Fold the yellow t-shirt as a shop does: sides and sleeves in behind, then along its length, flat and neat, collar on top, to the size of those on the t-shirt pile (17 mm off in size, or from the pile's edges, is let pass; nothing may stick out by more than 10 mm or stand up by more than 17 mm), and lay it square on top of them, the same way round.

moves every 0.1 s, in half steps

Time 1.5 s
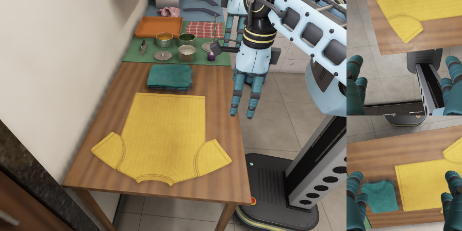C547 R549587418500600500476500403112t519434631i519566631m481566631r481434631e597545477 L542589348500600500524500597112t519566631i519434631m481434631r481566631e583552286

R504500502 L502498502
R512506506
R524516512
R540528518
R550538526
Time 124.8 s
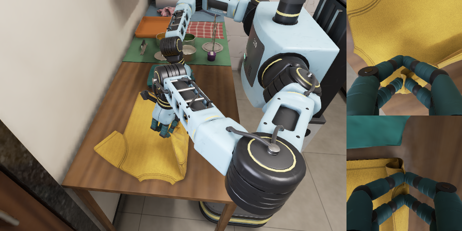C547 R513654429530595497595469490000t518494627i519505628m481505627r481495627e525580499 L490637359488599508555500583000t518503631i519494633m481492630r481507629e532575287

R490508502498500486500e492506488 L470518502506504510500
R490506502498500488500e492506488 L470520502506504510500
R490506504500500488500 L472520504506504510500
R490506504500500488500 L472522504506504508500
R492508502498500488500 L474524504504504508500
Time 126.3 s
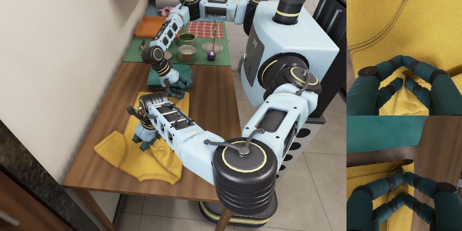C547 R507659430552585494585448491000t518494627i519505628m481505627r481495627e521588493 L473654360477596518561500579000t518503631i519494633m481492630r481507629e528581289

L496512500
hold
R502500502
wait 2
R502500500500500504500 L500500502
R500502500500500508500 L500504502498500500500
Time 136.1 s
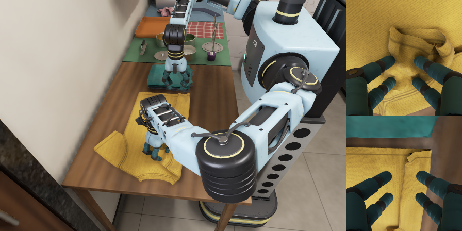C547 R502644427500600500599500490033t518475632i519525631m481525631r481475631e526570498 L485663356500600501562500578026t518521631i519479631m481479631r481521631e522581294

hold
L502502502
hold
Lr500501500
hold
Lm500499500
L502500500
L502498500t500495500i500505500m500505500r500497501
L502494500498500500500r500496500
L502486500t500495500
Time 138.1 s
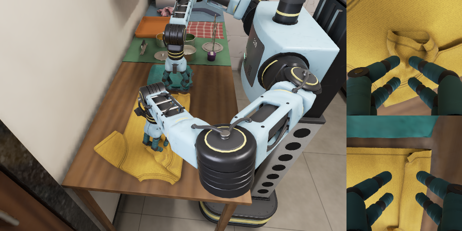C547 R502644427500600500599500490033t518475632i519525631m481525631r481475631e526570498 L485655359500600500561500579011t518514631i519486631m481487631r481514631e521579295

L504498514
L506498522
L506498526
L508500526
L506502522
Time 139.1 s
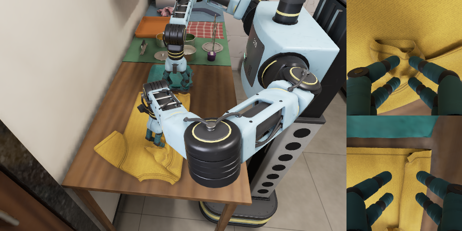C547 R502644427500600500599500490033t518475632i519525631m481525631r481475631e526570498 L487659366500600499561500579011t518514631i519486631m481486631r481514631e517580300

L506524514
L506520512
L506514510
L504508506
hold
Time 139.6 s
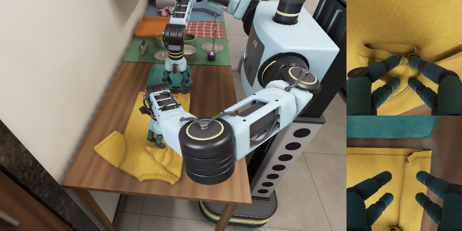C547 R502644427500600500599500490033t518475632i519525631m481525631r481475631e526570498 L488662368500600499561500579011t518514631i519486631m481486631r481514631e515581302

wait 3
L502500500
hold
L502502500
hold
L502502502
L502502502
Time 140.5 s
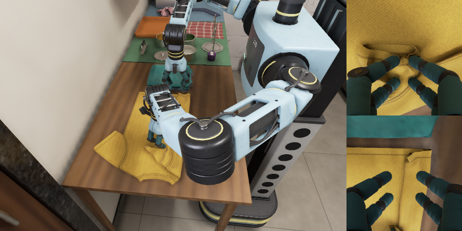C547 R502644427500600500599500490033t518475632i519525631m481525631r481475631e526570498 L488663368500600500561500579011t518514631i519486631m481486631r481514631e515582302

L502502500
L502502500
L502502500
L502504500
hold
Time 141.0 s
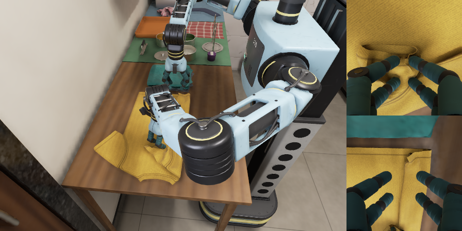C547 R502644427500600500599500490033t518475632i519525631m481525631r481475631e526570498 L488664368500600500561500579011t518514631i519486631m481486631r481514631e515582302

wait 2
L502494500
L504490502502502500500
L504480502
L504472500
L502464500
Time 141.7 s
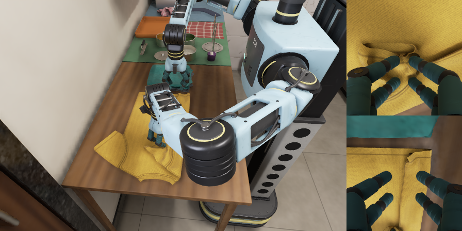C547 R502644427500600500599500490033t518475632i519525631m481525631r481475631e526570498 L488661369500600501562500578011t518514631i519486631m481486631r481514631e516581301

L498460500
L494458502
L488460500t500506500i500494500m500494500r500506500
L480460500t500507500i500493500m500493500r500507500
L474462500m500493500
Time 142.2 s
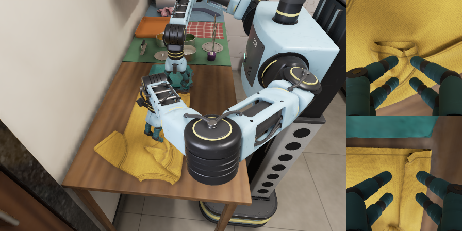C547 R502644427500600500599500490033t518475632i519525631m481525631r481475631e526570498 L486652368500600501562499578019t518518631i519483631m481483631r481517631e516578301

L464462498
L456462498
L446460498e490482516
L440460498
L436462496
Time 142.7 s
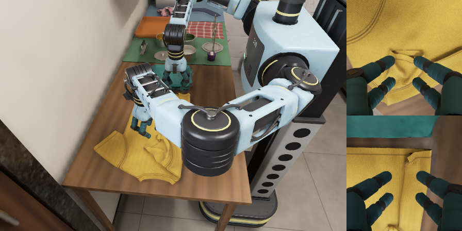C547 R502643427500600500599500490033t518475632i519525631m481525631r481475631e526570498 L475644368501600501562499578025t518521631i519479631m481479631r481521631e515575303

L440464496
L452472496
L466480498
L482488500
L492494500
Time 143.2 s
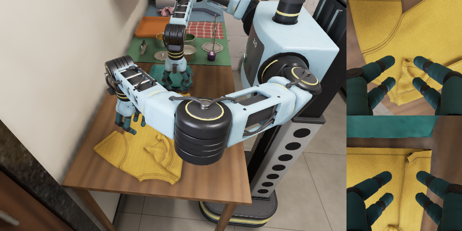C547 R502644427500600500599500490033t518475632i519525631m481525631r481475631e526570498 L465639367501600501562499578025t518521631i519479631m481479631r481521631e512574307

hold
hold
hold
R496502502t500506500i500495500m500495500r500505500 L498502498498506500500m500501500
R490504504 L492504498496512500500
R484506506t500502500i500498500m500498500r500502500 L486506498496518500500
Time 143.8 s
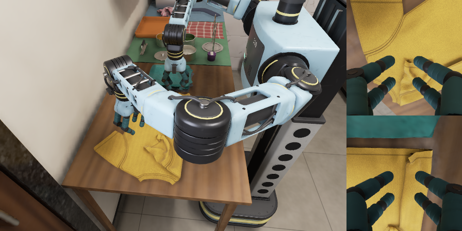C547 R501644428500600500599500490027t518479632i519522631m481522631r481478631e526571498 L464639367500600500564500576025t518521631i519479631m481479631r481521631e512574308

R480506506t500507497i500490497m500490497r500510497 L482508498496522500500
R478506506500500498500t500501499i500499500m500498500r500502500 L480508496494526500500
R476506506r500501500 L480510494494526500500
R474508506 L478510494492528500500
R474510508 L476510496492530500500
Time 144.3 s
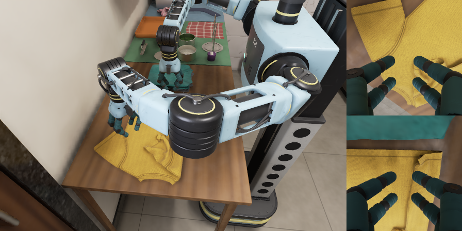C547 R495645429502600500599498490021t518481631i519519631m481519631r481481631e525572497 L459641366501600495577502563025t518521631i519479631m481480631r481521631e509575311

R472510508500500500500 L474510496492532500500e486498528
R470510508 L472512496492534500500
R468510508 L470512494492536500500
R466510508500500498500 L470514492490538500500
R464510510 L470514492490538500500
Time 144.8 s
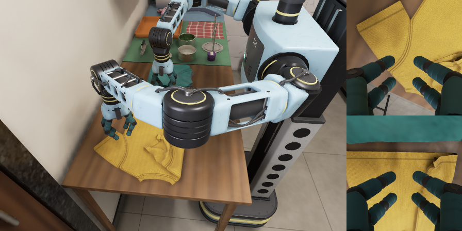C547 R488648431503600500599498490022t518481631i519520631m481519631r481481631e523575495 L452644364499599489591505540025t518521631i519479631m481480631r481521631e507576317

R464510510 L470514492490538502500
R464512510 L468514494490540500500
R464512510498500500500e492510488 L468514494490540500500
R464512510e490508484 L468514494490540500500
R462512510500500498500 L468516492490540500500
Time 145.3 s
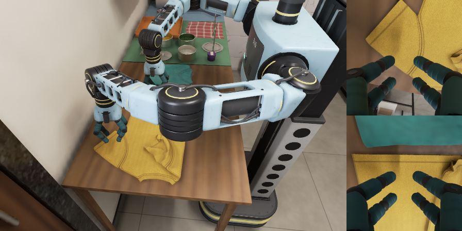C547 R480651433504600499599496490022t518481631i519520631m481519631r481481631e522577493 L445647363496598482599506511025t518521631i519479631m481480631r481521631e504578323

R462512508 L468514492490540500500
R464512508 L468514492490540500500
R466510508500500500500 L468514492490540500500
R466510510 L470514492490540502500
R466510510 L470514494492538502500
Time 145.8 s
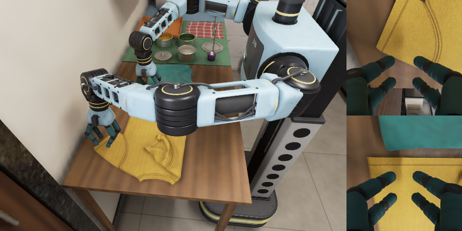C547 R471653435505600500599494490022t518481631i519520631m481519631r481481631e519580489 L437651361490597477598505480025t518521631i519479631m481480631r481521631e502581328

R468510508500500500500 L472512494492536500500
R470510508 L474512494492534500500
R472510508 L474510494492532500500e496506524
R472508508500500500500 L476510494492530500500
R474506506 L478508496492528500500
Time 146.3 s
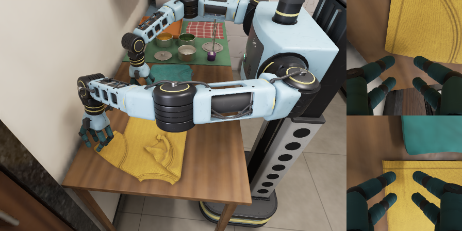C547 R464656436506600500599494490022t518481631i519520631m481519631r481481631e518583485 L431654359485596475590502455025t518521631i519479631m481480631r481521631e501583332

R476506506 L480508494494526500500
R480508506500500500500 L482508494494524502500
R482506506 L484508494494522502500
R484504504e494502478 L488506496494520500500
R490502504500500500500 L494504498
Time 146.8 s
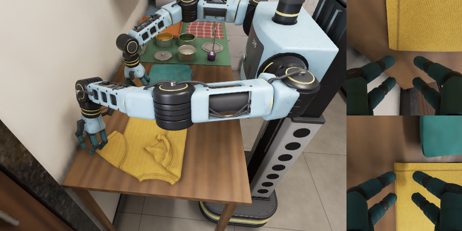C547 R459658438507600499599493490022t518481631i519520631m481519631r481481631e516585481 L426656358480594473580500440025t518521631i519479631m481480631r481521631e501585334

L498500500
L502498500500502502500
hold
hold
hold
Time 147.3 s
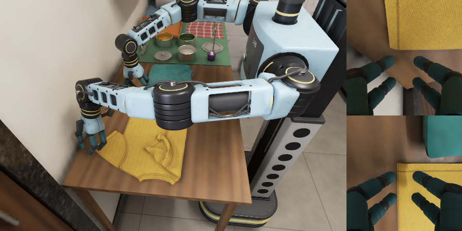C547 R458658438507600499599493490022t518481631i519520631m481519631r481481631e516584480 L425656358479594473578500438025t518521631i519479631m481480631r481521631e501585334

R502502500 L502502500
R502506500 L502506500
R502512500 L502510500
R500514500 L502514500
R500516500 L504516500
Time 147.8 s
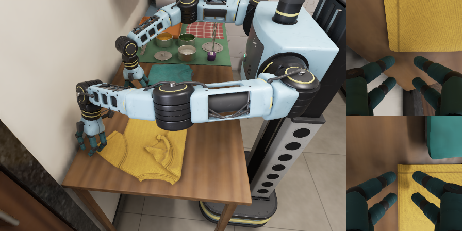C547 R458660438507600499599493490022t518481631i519520631m481519631r481481631e516586480 L425658358479594473578500438025t518521631i519479631m481480631r481521631e501586335

R500516500 L504516500
R502516500 L504514500
R502514498 L502514500
R502512498 L502512500
R502510500 L502510498
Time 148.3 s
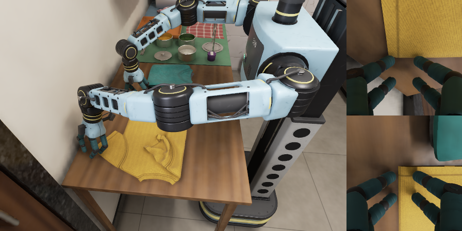C547 R458663437507600499599493490022t518481631i519520631m481519631r481481631e516588479 L425662358479594473578500438025t518521631i519479631m481480631r481521631e501588336

L504506500
L504502500
R502500500
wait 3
R502500502 L502500500
R502502502
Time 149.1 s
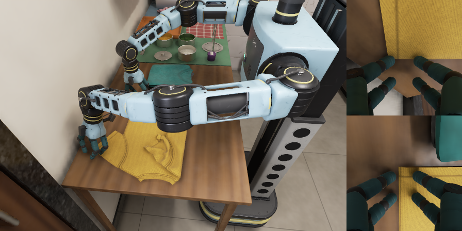C547 R457664437507600499599493490022t518481631i519520631m481519631r481481631e516588478 L425663358479594473578500438025t518521631i519479631m481480631r481521631e501589336

R502504502 L504502500
R504504500
R504506500
L502500500
R502504500 L502502500
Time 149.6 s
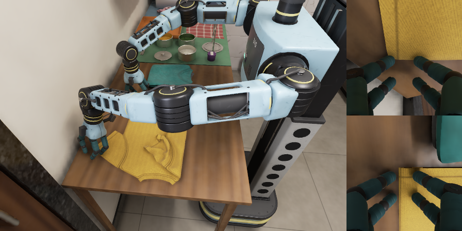C547 R457665438507600499599493490022t518481631i519520631m481519631r481481631e516589478 L425663358479594473578500438025t518521631i519479631m481480631r481521631e501589336

Rt500499501
Rr500499501 L502502500
hold
hold
L502504500i500500501
Rt500498501
hold
Lt501500501
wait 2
Rt501500500i500499500m500499500r500501500 Lt500499500i500501500m500502500r500499500
R506504500t500505499i500492498m500493498r500507498 L504504498t500492497i500512496m500512496r500488496
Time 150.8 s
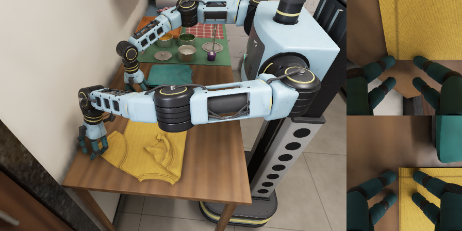C547 R457665437507600500599493490022t519481631i519520631m481519631r481481631e515589478 L425663358479594474578500438024t519520631i519480631m481480631r481521631e501589336

R508504500t500511496i500484494m500484494r500515494 L506504496t500485494i500523491m500522491r500478491
R510504500t500519492i500472487m500472487r500528487 L508502496t500477489i500534482m500533482r500467482
R510502500t500520491i500472485m500472485r500528485 L508500496t500477488i500533479m500533479r500467479
R510500500t500520489i500471481m500470480r500530480 L510498496t500485494i500521488m500520489r500480489
R510500500i500472481 L510500494t500491497i500513494m500512495r500488495
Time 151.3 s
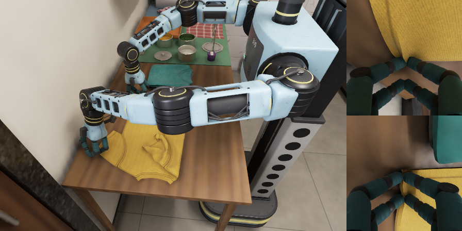C547 R459665437507600500599493490000t519491628i519506627m481507627r481492627e516589480 L426664357479594473578500438000t519510627i519494626m481495626r481505626e501589334

R508502500t500520489 L508502496t500494498i500509496m500508497r500492497
R508502500 L508504496t500493498i500510496m500509496r500491496
R510502498 L508504494t500492497i500513494m500512494r500488494
R510502498 L510504494t500489496i500517492m500516492r500484492
R508504500 Lt500486494i500521488m500519489r500480489
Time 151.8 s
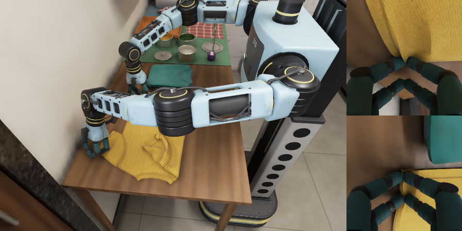C547 R460665437507600499599493490000t519491628i519506627m481507628r481492628e516588481 L427664356479594474578500438000t518509628i519493628m481495627r481506627e501588332

R504504500 Lt500484492i500524485m500523486r500477486
Lt500481490i500528482m500526482r500474483
Lt500479488i500531478m500529479r500471479
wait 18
R502502500 L504500498
R502500500500502500500 L506494500500498500500
R504494500 L510484498500496500500
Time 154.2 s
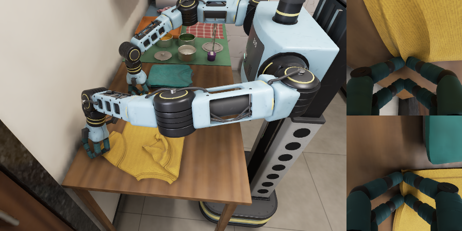C547 R460665437507600499599493490000t519491628i519506627m481507628r481492627e516588481 L428664356479594473579500438000t519508628i519493628m481495627r481505627e502588332

R506490500 L512476500502492500500t500481489i500528481m500526481r500474482
R508484500500500502500t500521488i500472480m500470479r500530479 L516470498504490502500t500486493i500521488m500519488r500481489
R510482500500500504500 L518466498504488502500t500492497i500513495m500511495r500489495
R510480500500500504500 L522464496504488502500i500512495
R510480500500500504500 L524462496506486500500t500491496i500515493m500513493r500487493
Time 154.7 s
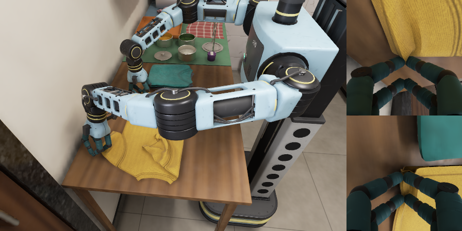C547 R461663437505600499599495489000t519491628i519506627m481507628r481493628e517586483 L431658355480594474583503444000t519509629i519493628m481495628r481506628e503584327

R512482500500500506500 L526462496506484500500t500490496m500514493r500486493
R514484498500500506500 L528464496506484500500t500487494i500519490m500518490r500482490
R514486500500500506500 L530464494506482502500t500484492i500522486m500521487r500479487
R514486500500500506500 L532466494506482502500t500482490i500526483m500525484r500475484
R514486500502500508500 L534466496508484502500t500479488i500529480m500527481r500472481
